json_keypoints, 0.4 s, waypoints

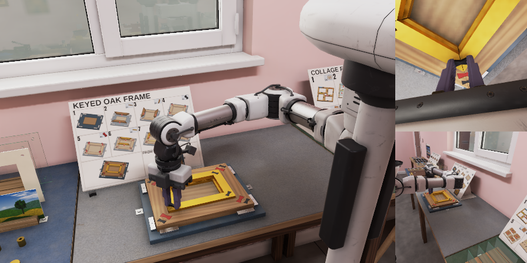R 519 363 56, -1 1 -100, -71 -71 0, 21. Base. Camera -177 466 613, 87 -23 -44, -28 -96 -5
{"arm": {"points": [520.7, 362.1, 176.0, 533.9, 377.8, 56.0, 505.0, 348.8, 56.0]}, "base": [0.0, 0.0, 0.000]}

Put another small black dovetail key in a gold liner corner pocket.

{"arm": {"points": [520.1, 362.5, 178.1, 538.9, 383.2, 58.1, 499.4, 343.6, 58.1]}, "base": [-0.2, -0.1, 0.000]}
